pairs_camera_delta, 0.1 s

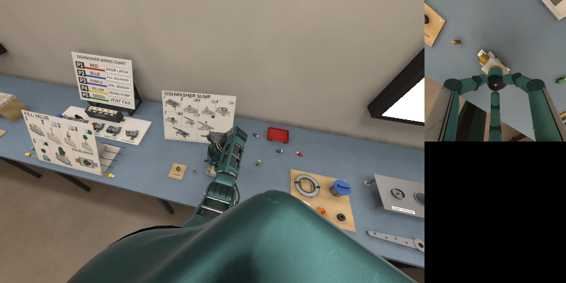R 28 113 873, 0 58 81, 100 2 -2, 34, tips 0 -26 153, 22 13 152, -22 13 152. Base. Head -49 54. Camera 1716, 0 -58 -81

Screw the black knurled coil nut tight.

position x=+0 y=+0 z=+0 rotation rx=-0.5 ry=+1.0 rz=+0.5 grip=-9 thumb thumb_x=+0 thumb_y=+4 thumb_z=+0 index index_x=-4 index_y=-2 index_z=+0 middle middle_x=+4 middle_y=-2 middle_z=+0 | base forward=+0 left=+0 turn_left=+0.0
